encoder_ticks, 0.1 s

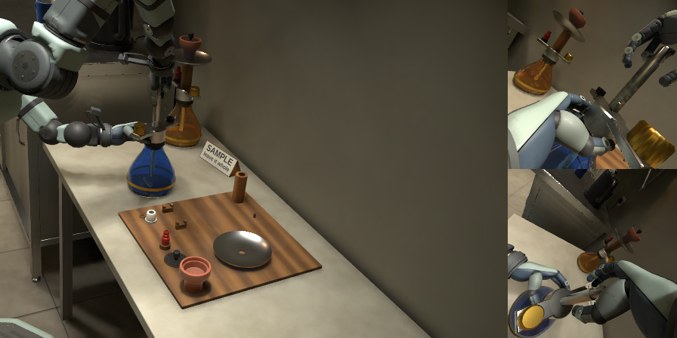R joints 157 18 -7 126 -8 2 -36, 468 -234 270, 0 0 -100, 93 36 0, 44, tips 12 11 104, 20 68 105, 5 67 105, -8 34 55. L joints 62 -3 53 69 -48 21 -16, 469 -235 156, -1 -100 0, -100 1 -1, 50, tips 13 -7 104, 18 -69 105, 4 -69 105, -10 -67 102. Torso joints 725. Base. Camera -751 -937 834, 84 28 -46, 39 -91 15
3832,2247,1968,3485,1952,2073,1637,44,12,11,104,20,68,105,5,67,105,-8,34,55,2754,2012,2650,2831,1497,2291,1862,50,13,-7,104,18,-69,105,4,-69,105,-10,-67,102,725,0,0,2048

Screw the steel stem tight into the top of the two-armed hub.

3793,2315,1938,3385,1835,1868,1347,45,12,10,104,20,68,105,5,67,105,-9,34,55,2752,2013,2650,2829,1505,2291,1866,35,14,-43,94,16,-50,102,4,-57,102,-10,-61,101,725,0,0,2048
